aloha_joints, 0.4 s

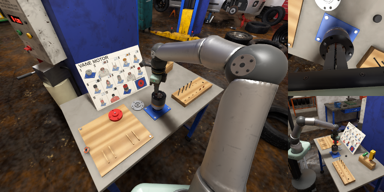R joints 25 32 51 94 -27 67 -38, 550 104 153, -1 0 -100, 94 -33 -1, 2. Torso joints 490. Base. Head 2 45. Camera 14 153 645, 70 3 -71, 4 -100 0
[0.432, 0.565, 0.888, 1.648, -0.466, 1.169, -0.665, 0.02, 0.490, 0.000, 0.000, 0.000, 0.038, 0.788]

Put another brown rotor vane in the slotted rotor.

[0.423, 0.585, 0.871, 1.674, -0.484, 1.126, -0.652, 0.00, 0.490, 0.000, 0.000, 0.000, 0.035, 0.789]
